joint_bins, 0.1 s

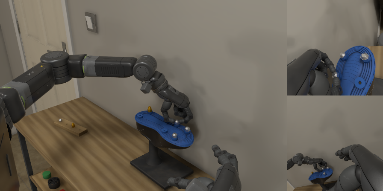R joints 38 38 -15 108 -77 53 -146, 463 -99 356, -21 95 -22, 93 27 25, 96, tips 15 -12 123, 21 106 124, 4 106 125, -13 107 122, -28 104 102. L joints 99 60 -97 87 91 -54 4, 567 320 205, -1 1 -100, -91 41 1, 4, tips 18 -33 106, 18 -60 107, 7 -44 64, -9 -41 57, -21 -41 52. Torso joints 300. Base. Camera 246 -622 785, 20 88 -43, 97 -24 -6

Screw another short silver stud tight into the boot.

128 128 128 128 128 128 128 255 128 128 128 128 128 128 128 128 128 128 128 128 128 128 128 127 124 129 116 148 120 92 0 128 128 128 128 127 128 128 128 128 128 128 128 128 128 128 128 128 128 128
